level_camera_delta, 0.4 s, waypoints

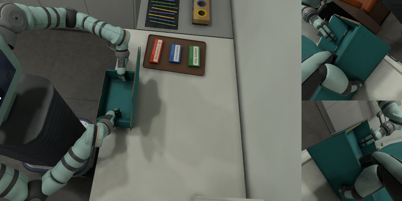R -119 903 314, 36 93 6, 5 -8 100, 33, tips 13 19 104, 18 64 105, 4 65 105. L -99 919 547, 19 98 -4, 9 3 100, 4, tips 13 -29 104, 18 -45 105, 4 -46 105. Base. Camera 941, 3 91 42, 100 -3 0

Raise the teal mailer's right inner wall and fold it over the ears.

R500502494511495485488t500507499i499493499m500496500 L500500500500500500496t502485495i499511495m500505498
